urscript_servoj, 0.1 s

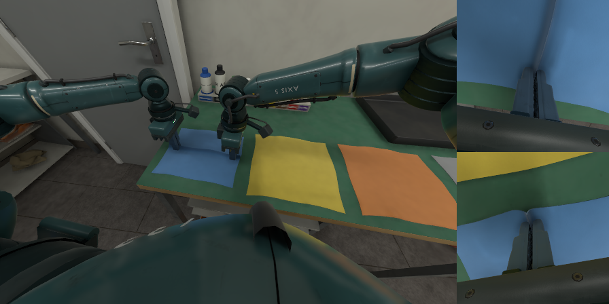R joints 107 0 -114 86 -70 68 -11, 419 64 14, 0 0 -100, -100 1 0, 2. L joints 91 60 -95 112 90 -86 -39, 423 261 14, 0 -1 -100, -100 1 0, 2. Torso joints 264. Base. Head 12 49. Camera 105 15 389, 65 13 -75, 20 -98 0
servoj([1.8741, -0.0019, -1.9832, 1.5091, -1.2136, 1.1948, -0.1874]) # right
rq_move(249) # right
servoj([1.5932, 1.0425, -1.6567, 1.9480, 1.5644, -1.4986, -0.6752]) # left
rq_move(250) # left
set_torso([0.264])
set_base([0.000, 0.000, 0.0000])
set_head([0.2009, 0.8498])

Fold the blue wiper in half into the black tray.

servoj([1.8867, 0.0018, -1.9742, 1.5094, -1.2034, 1.2060, -0.1741]) # right
rq_move(253) # right
servoj([1.6028, 1.0407, -1.6470, 1.9439, 1.5826, -1.5174, -0.6957]) # left
rq_move(251) # left
set_base([0.000, 0.000, -0.0003])
set_head([0.2032, 0.8493])
